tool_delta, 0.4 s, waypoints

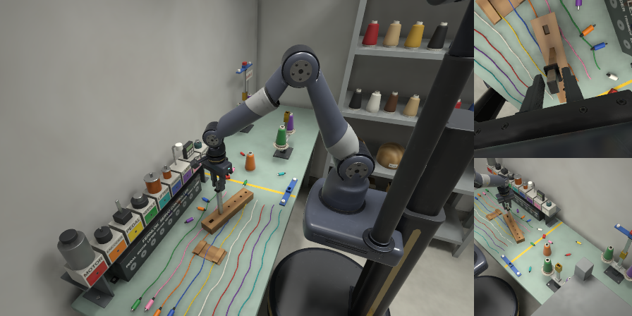R -85 643 749, 0 100 0, -76 0 65, 30. Base. Camera 830, -1 57 82, 100 2 0

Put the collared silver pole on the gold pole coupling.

R500500500500500500470
